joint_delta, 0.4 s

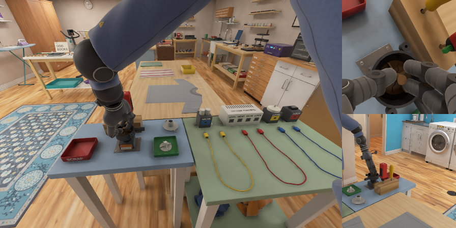R joints 137 1 -115 121 -53 3 -121, 623 187 113, 43 13 -89, 80 -52 31, 9, tips 0 -15 173, 15 16 176, -15 17 177. Torso joints 525. Base. Camera 144 -6 500, 83 -4 -56, -5 -100 0

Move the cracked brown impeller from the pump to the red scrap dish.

R499502500500502499494508t500492503i500496502m500504501 B500500500
